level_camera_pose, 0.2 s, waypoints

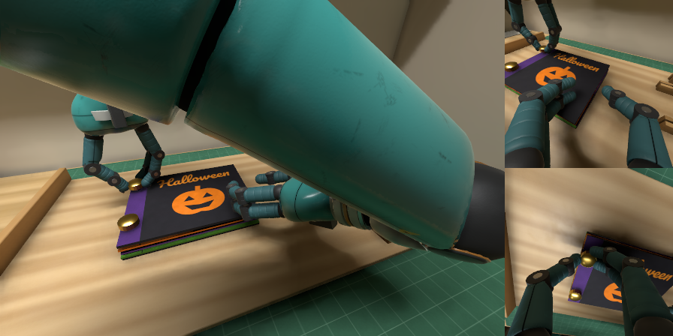R -198 191 292, 0 100 -2, 77 1 64, 13, tips 0 -19 145, 12 9 145, -12 13 146. L -2 190 271, -67 36 65, 70 1 71, 38, tips 0 28 146, 12 -27 147, -12 -27 146. Base. Head -19 30. Camera 245, 0 50 87, 100 0 0
R450548323500600498577501564013t500500500i500500500m500500500 L500547318433536565570501571038t500500500i500500500m500500500 B500500500 E500500

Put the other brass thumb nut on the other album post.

R451548323501600498598500520000t500526488i500483491m500476488 L500548318434537565570501571038m500501500
